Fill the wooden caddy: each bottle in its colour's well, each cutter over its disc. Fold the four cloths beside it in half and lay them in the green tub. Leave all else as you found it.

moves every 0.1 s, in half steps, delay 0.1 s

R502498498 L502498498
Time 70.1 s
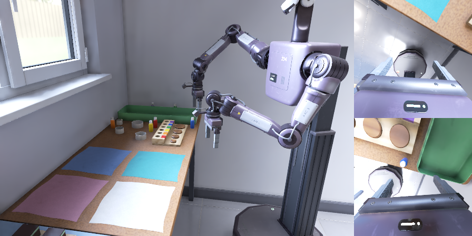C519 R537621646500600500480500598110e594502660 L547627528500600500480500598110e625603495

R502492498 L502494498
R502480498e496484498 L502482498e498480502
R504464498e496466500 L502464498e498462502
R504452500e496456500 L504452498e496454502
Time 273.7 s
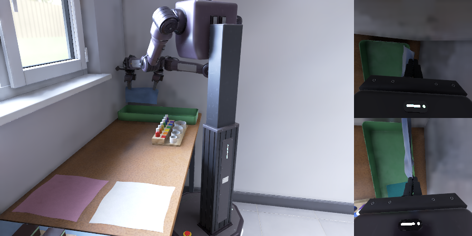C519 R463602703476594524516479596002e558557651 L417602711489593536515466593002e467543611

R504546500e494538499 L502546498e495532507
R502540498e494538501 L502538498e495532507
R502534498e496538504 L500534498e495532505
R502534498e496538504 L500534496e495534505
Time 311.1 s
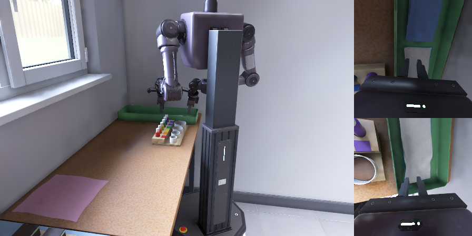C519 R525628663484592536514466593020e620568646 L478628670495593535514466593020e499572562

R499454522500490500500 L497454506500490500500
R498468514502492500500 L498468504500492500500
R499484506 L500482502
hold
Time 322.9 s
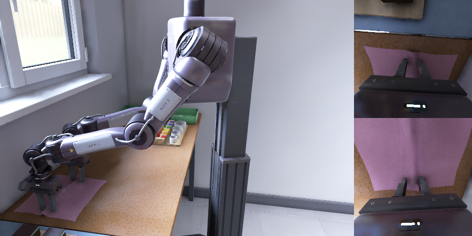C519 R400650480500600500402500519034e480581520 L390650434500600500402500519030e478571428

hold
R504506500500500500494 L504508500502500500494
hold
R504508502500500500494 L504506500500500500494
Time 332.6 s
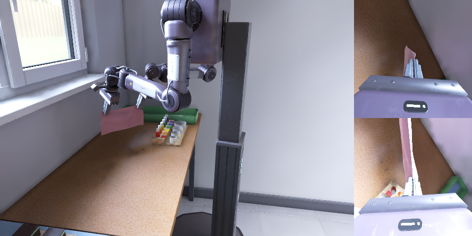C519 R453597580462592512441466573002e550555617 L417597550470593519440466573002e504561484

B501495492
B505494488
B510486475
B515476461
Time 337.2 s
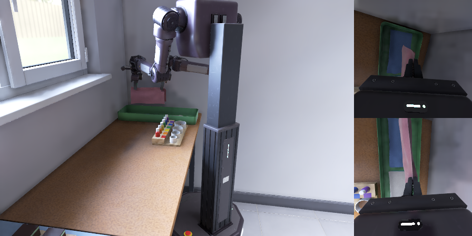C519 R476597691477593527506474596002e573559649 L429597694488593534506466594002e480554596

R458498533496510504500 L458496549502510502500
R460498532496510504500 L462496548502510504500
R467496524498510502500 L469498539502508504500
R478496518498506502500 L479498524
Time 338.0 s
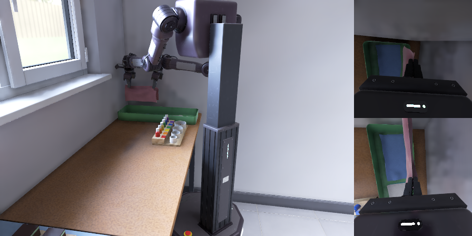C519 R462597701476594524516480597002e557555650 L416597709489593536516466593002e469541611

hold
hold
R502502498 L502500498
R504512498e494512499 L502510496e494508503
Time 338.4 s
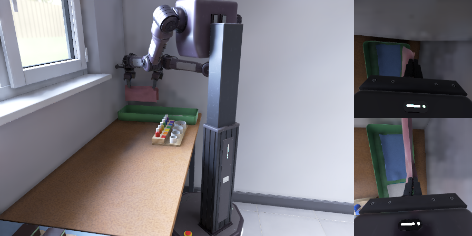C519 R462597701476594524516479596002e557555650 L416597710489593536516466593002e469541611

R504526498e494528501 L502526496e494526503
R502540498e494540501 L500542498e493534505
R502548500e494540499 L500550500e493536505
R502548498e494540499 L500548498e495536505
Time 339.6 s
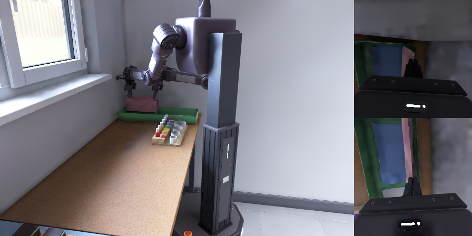C519 R462617701476594524516479596002e557575650 L416617710489593536516466593002e469561611

hold
hold
hold
hold
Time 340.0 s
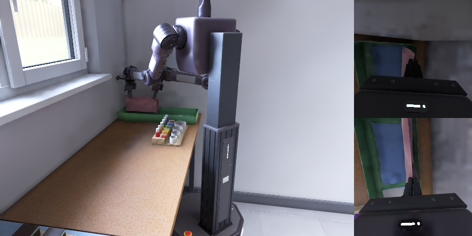C519 R462617701476594524516479596002e557575650 L416617709489593536516466593002e469561611

hold
hold
hold
R504506500502502500500 L500506498
R504516500 L500514500
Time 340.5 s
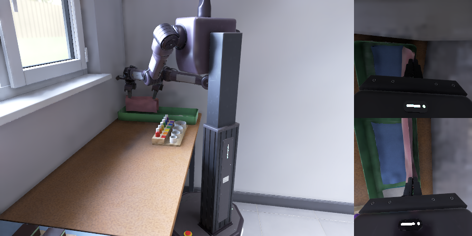C519 R462617701476594524516479596002e557575650 L416618709489593536516466593002e469561611

R502524500500502500500 L500522498
R502528496 L500526496
R501528488 L497526488502500500500
R500522480 L496522479
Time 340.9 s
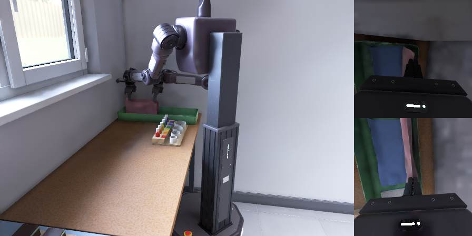C519 R462623701477594525518479596002e557575649 L416623709489593536516466593002e468561612

R499518474 L497518473
R499518472 L496516469
R499520472 L495518471
R499522474 L497520473
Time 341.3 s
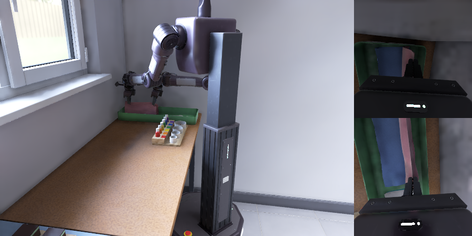C519 R462628696477594525518479596002e558576647 L415628704489592537516465592002e470564608

R499522474 L497520475
R499522474 L497522475
R499524474e500500498 L497522475
R499522474 L497520475
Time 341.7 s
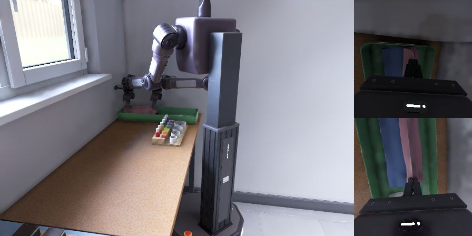C519 R461633690477594525518479596002e558576645 L414633698489592537516465592002e471567604

R499522476 L497522473
R499522474 L495520473
R499522474 L497520475
R499522474e500500504 L497520475
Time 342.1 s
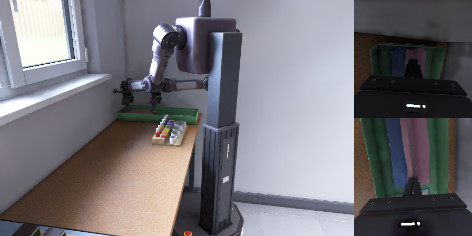C519 R460638685477594525518479596002e558576644 L413638693489592537516465592002e471569601

R497520471 L497520473
R499518472 L497518471
R498516470e496498498 L495514471
R498514470e500498504 L495514471
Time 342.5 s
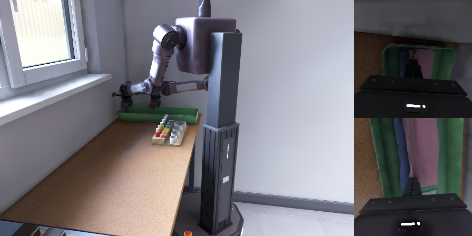C519 R459643679477594525518479596002e558576644 L412643687489592537516465592002e472571597

R501512476e498498504 L497510477
R502508484 L500506484
R503502492 L501502492
hold
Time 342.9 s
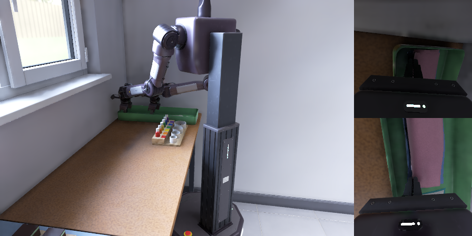C519 R458645675477594525518479596002e558576644 L412645683489592537516465592002e473573594

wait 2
R504500498500500500518 L502498498500500500518
hold
L502498500
hold
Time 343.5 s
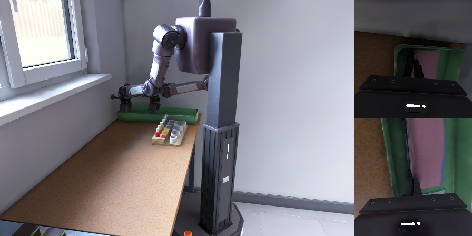C519 R458645675477594525518479596002e558576644 L411645683489592537516465592013e473573594

hold
hold
hold
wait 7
L504496498
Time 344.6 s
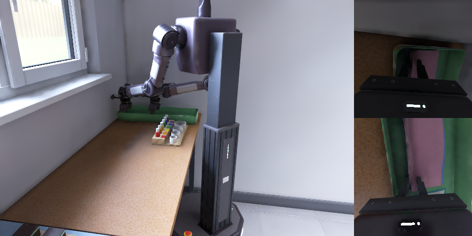C519 R458645675477594525518479596020e558576644 L411645683489592537516465592020e473573594

hold
R504496498 L504498500
L504498500
hold
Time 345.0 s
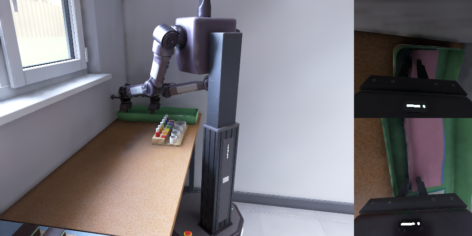C519 R458645675477594525518479596020e558576644 L412645683489592537516465592020e473573594

R502498498 L502496498
R501484494 L501484492
R499466490 L501466488
R501450490 L501448488
R505438493 L503438492
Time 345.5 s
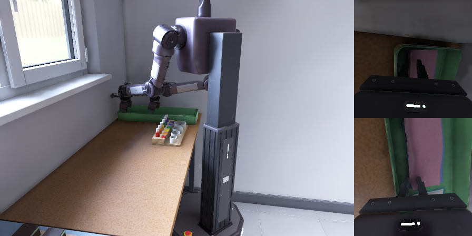C519 R458642674477594525518479596020e559576645 L411642682489592537516465592020e475574593

R510434499500498500500 L508434497500498500500
R517438506502496498500 L516438498498496500500
R533444510504494496500 L530442500498494498500
R545448513506492497500 L542448499500492498500
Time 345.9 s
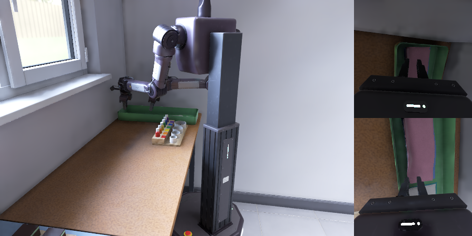C519 R460628673477594525516478596020e562577648 L413628681489592536515465593020e478575592

R551450514508490497500 L549450498500490498500
R549454512508490497500 L549452496498490498500
R537464510506492497500 L539462497498494498500
R525476507504496496500 L525476497500496498500
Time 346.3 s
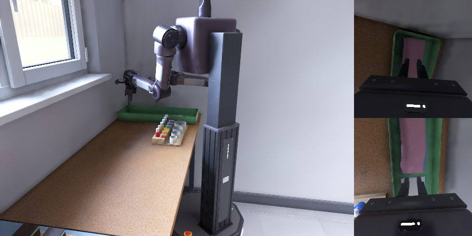C519 R470617676477593529509472596020e572577654 L423617680488593535508466594020e484577589

R512486503 L510486499
hold
hold
L502500498
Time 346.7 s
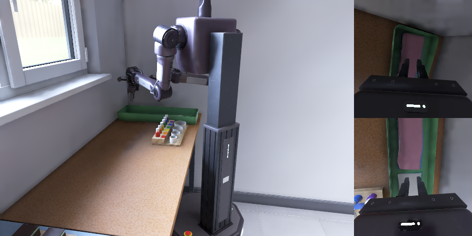C519 R473614677478593530507470595020e574577656 L426614680488593535506465594020e485577588

hold
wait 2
L500500498
hold
hold
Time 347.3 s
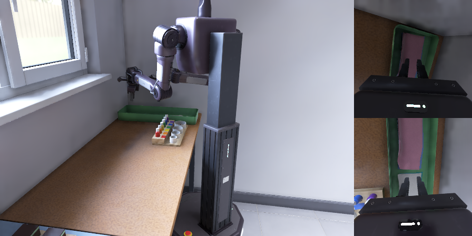C519 R473614677478593530507470595020e574577656 L426614680488593535506465594020e485577588

L502498498
hold
R500508500498500500494 L500506502498500500494
R494522503494502501500 L493522507494502499500
R487540507492506501500 L486538514492506501500
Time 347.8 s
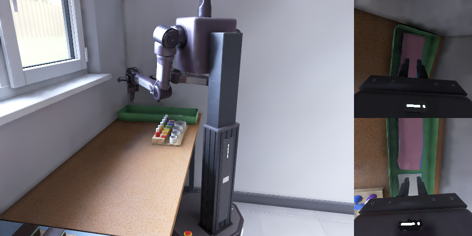C519 R473614678478593530507471595020e574577655 L426615680488593534506466594020e484577589

R481554510488508501500 L481554524488508503500
R478562512486508502495 L479562528486508502500
R479566510486508502500 L477564525486508502495
R481566508488508503497 L482564520488508503500
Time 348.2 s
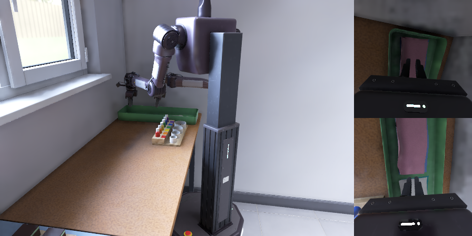C519 R468628680479595521513481597008e568578647 L420628686489596525512476596008e476574594

R485566504492506503500 L482564514492506503497
R490558501494504501500 L487556509496504502500
R494542499 L494542501
R496524498 L500526496
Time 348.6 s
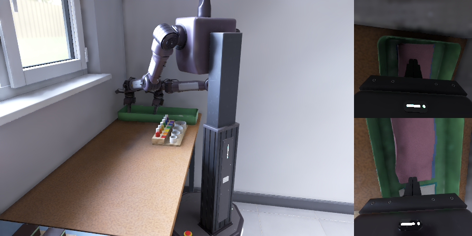C519 R464642681479596516517488598000e561578642 L416642689489597519516482597000e469568602

R499510494 L501510490
R499502488e501500506 L500500486
R500500482e503500506 L500500482
R500500482e500498500 L500500480
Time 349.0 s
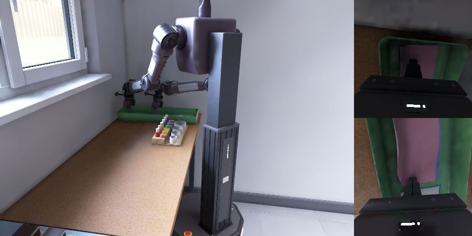C519 R464645679478596516517488598000e560577642 L416645687489597520516482597000e468568602

R500500480 L498500480
R498500480 L499502478
R498500480 L498500480
R498502482 L498500480
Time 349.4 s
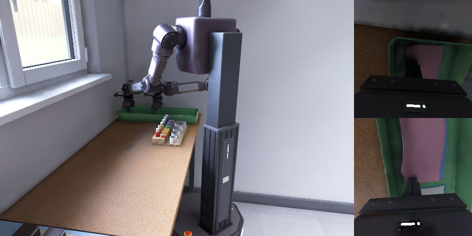C519 R463645675478596516517488598000e561577642 L415645683489597520516482597000e469570598

R498502482 L498500482
R500502484 L500502484
R501504488 L501504490
R501504494 L503504494
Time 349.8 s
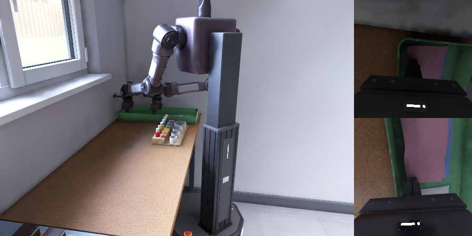C519 R462646671479596516517488598000e561577641 L415646679489597520516482597000e470572595

hold
hold
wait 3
L502496500
hold
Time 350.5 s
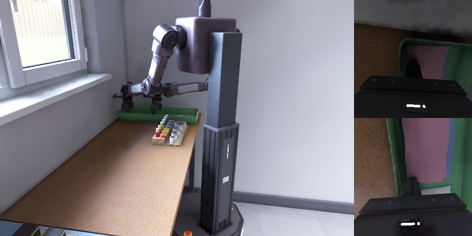C519 R462646671478596516517488598000e561577641 L415647679489597520516482597000e470572595

hold
hold
R504478500 L504478500
R508456503 L508456501
R514438504502498500500 L514436500502498500500
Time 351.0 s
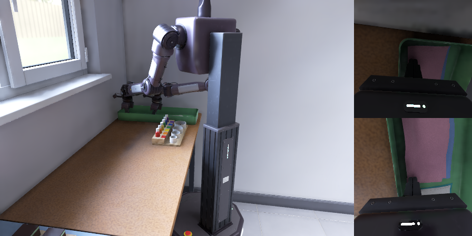C519 R462645671478596516517488598000e561578641 L415645679489597520516482597000e471572594

R521428507506496499500 L520424498504496498500
R527420509508494499500 L525418497506494499500
R531420510508492499500 L529422495506492499500
R531422508508490499500 L531422494508490499500
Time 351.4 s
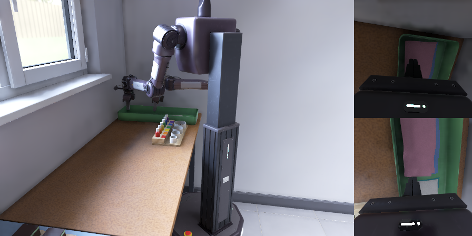C519 R465632672478596518515485598000e567578645 L418631679489597522514480597000e476575591

R529426508508490499500 L529424493508490499500
R523440507506494499500 L521440494506494499500
R516460504504496498500 L516460498504496500500
R508480503 L508480499
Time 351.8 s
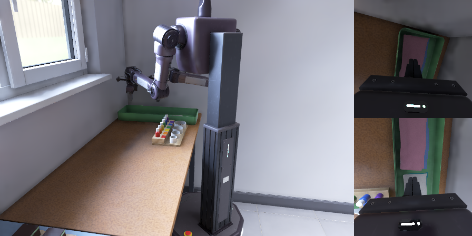C519 R472615674477595523508479597000e572578650 L424615678488596527507474596000e481576589

L502494498
hold
R502498498
hold
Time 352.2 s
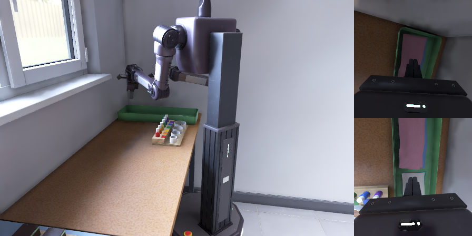C519 R473611675478595523506477597000e573578651 L425611678487595528506473596000e481577588

hold
hold
L502500498
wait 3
R502490500502498504540 L500490498502498502540
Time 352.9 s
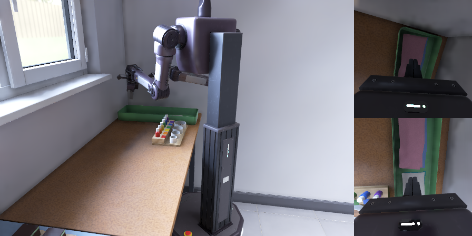C519 R473611675478595523507477597000e573578651 L425611678488595528506473596000e481577588

R502480500501498508540 L498480500501498506540
R502470500501498512540 L498470502501498510540
R502464500500498514540 L496462502501496512540
R502462502502496514540 L496460502501496512540
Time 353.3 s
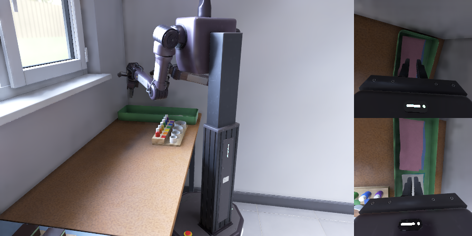C519 R473607675471593523507478597013e575579650 L424607678482594528506472596025e480577587

R502464502502496514540 L496462502501496512540
R502472502501498510540 L496470502501498510540
R502480500501498508540 L498480500501498508540
R502488500500500504540 L500490500502498504534
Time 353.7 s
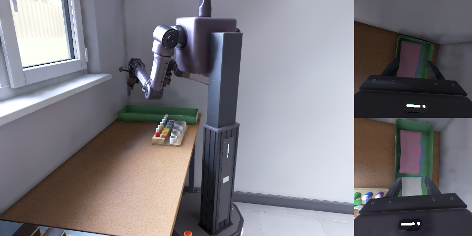C519 R473600676462589523506477597070e578580647 L423600679473592528506472596083e474576584

R502496498500500500533
R500498498
L502498498
B499499500
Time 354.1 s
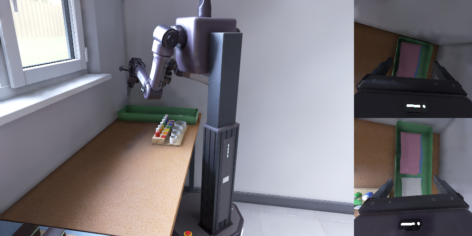C519 R473599676461589523506477597110e578580646 L423599679472592528505472596110e473576584

B495495500
L502498498 B488488500
B479479500
B470471500
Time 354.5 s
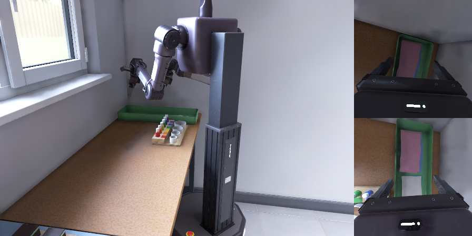C519 R476599675461589523506477597110e582580646 L426600678473592528505472596110e476576583

B463465500
B458461500
B455458499
B455457499
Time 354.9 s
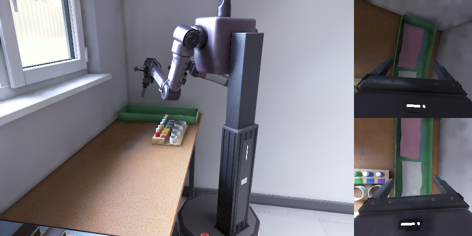C519 R498599672461589523506477597110e603580642 L448599675472592528506472596110e497576579

B457458500
B460461500
B463465500
B469471500
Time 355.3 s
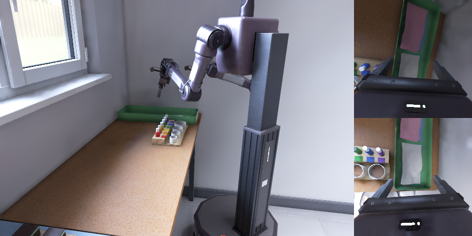C519 R527599667461589523506477597110e629580638 L477599670472592528506472596110e523576576

B477478500
B486486500
R494502499500500500500
hold
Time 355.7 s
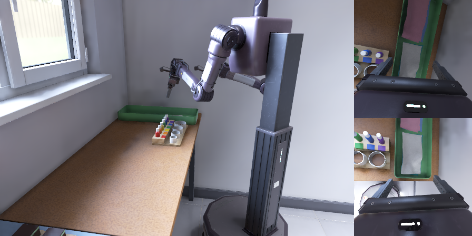C519 R540599665461589523506477597110e644580635 L490598668472592528506472596110e538576573

hold
hold
hold
hold
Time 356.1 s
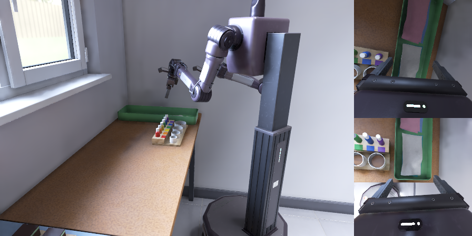C519 R538599665461589523506477597110e644580635 L488599668473592528505472596110e538576573

hold
hold
hold
hold
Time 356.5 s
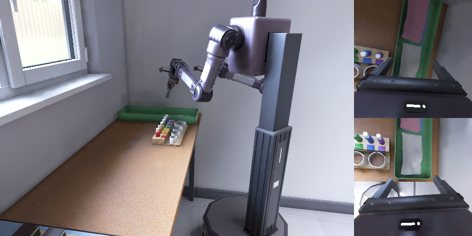C519 R539599665461589523506477597110e644580635 L489599668472592528506472596110e538576573

hold
hold
hold
hold
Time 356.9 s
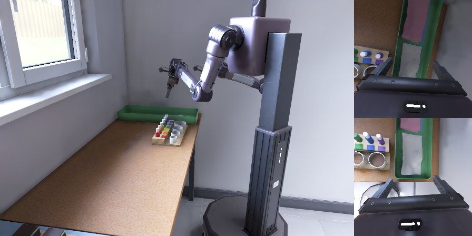C519 R539599665461589523506477597110e644580635 L489599668472592528506472596110e538576573

hold
hold
hold
hold
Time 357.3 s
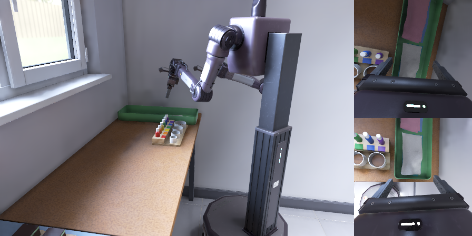C519 R539599665461589523506477597110e644580635 L488599668472592528506472596110e538576573

hold
hold
hold
hold
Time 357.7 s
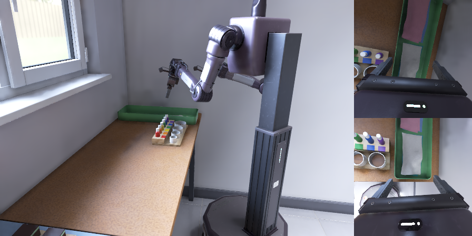C519 R539599665461589523506477597110e644580635 L488599668472592528506472596110e538576573

done
